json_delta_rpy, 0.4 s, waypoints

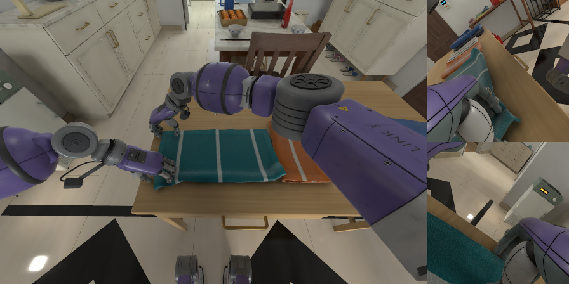R 534 173 775, 0 -2 -100, 1 100 -2, 47, tips 15 16 124, 21 78 125, 4 78 125, -13 78 121. L 354 168 777, 1 -5 -100, -3 100 -5, 46, tips 15 -16 124, 21 -77 125, 4 -78 125, -12 -78 122. Base. Head 0 54. Camera 182 0 1213, 58 0 -81, 0 -100 0

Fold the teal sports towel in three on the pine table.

{"right": {"position": {"x": 0.1, "y": -1.1, "z": -4.0}, "rotation": {"roll": 0.0, "pitch": 0.1, "yaw": 0.0}, "grip": 0.46, "thumb": {"thumb_x": 0.0, "thumb_y": 3.9, "thumb_z": -0.3}, "index": {"index_x": -0.1, "index_y": -3.5, "index_z": 0.6}, "middle": {"middle_x": 0.0, "middle_y": -0.4, "middle_z": 0.1}, "ring": {"ring_x": 0.0, "ring_y": -5.0, "ring_z": 0.0}}, "left": {"position": {"x": -0.1, "y": 1.0, "z": -4.2}, "rotation": {"roll": 0.8, "pitch": 0.1, "yaw": 0.2}, "grip": 0.47, "thumb": {"thumb_x": 0.0, "thumb_y": -3.0, "thumb_z": 0.0}, "index": {"index_x": 0.0, "index_y": 1.0, "index_z": 0.1}, "middle": {"middle_x": 0.0, "middle_y": 0.7, "middle_z": 0.0}, "ring": {"ring_x": 0.0, "ring_y": 5.0, "ring_z": 0.0}}, "base": {"forward": -0.4, "left": 0.0, "turn_left": 0.0}, "head": {"pan": -0.4, "tilt": 0.0}}
